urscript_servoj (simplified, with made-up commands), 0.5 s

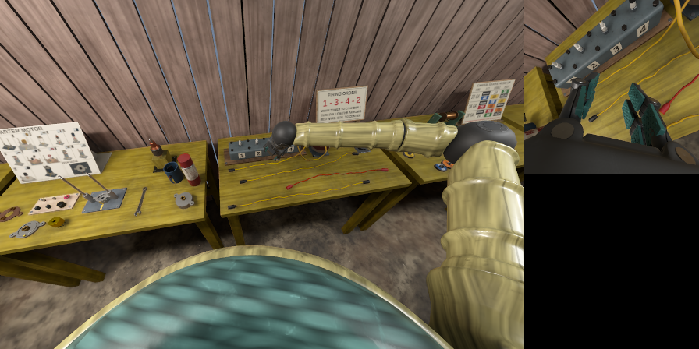R joints 92 31 79 115 55 68 125, 736 55 989, 52 19 -84, -40 -81 -43, 52. Torso joints 705. Base. Camera 127 12 1549, 63 10 -77, 16 -99 0
servoj([1.6133, 0.5334, 1.3784, 2.0109, 0.9667, 1.1890, 2.1848])
rq_move(138)
set_torso([0.705])
set_base([0.000, 0.000, 0.0000])

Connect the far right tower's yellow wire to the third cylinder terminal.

servoj([1.5467, 0.2471, 1.4366, 1.7186, 1.2217, 1.3511, 2.3581])
rq_move(119)
set_torso([0.707])
set_base([0.000, 0.000, 0.0003])
